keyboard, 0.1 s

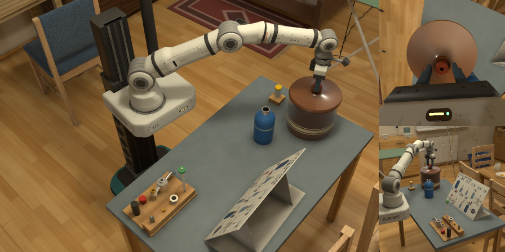R 464 1210 1306, 0 100 0, -36 0 -93, 51. Base. Camera 1467, -5 74 67, 100 6 0

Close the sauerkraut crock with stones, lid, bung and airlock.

> a1 r5 w2
